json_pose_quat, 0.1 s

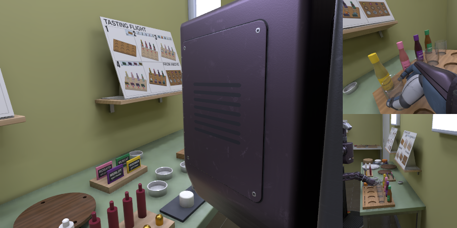R 543 -285 921, 48 70 -53, 83 -56 1, 33, tips 14 5 105, 13 61 105, 5 38 52, -9 36 47, -18 35 43. Base. Camera -114 217 1178, 87 -47 -18, -48 -87 -4
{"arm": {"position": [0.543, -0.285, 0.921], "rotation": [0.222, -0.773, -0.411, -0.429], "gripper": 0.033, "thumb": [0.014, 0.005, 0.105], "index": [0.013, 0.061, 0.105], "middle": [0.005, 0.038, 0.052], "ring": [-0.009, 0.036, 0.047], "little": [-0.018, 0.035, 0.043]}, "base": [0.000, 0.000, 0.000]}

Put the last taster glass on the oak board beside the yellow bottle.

{"arm": {"position": [0.542, -0.285, 0.917], "gripper": 0.018, "thumb": [0.015, 0.027, 0.102], "index": [0.016, 0.040, 0.099], "middle": [0.005, 0.038, 0.053]}}
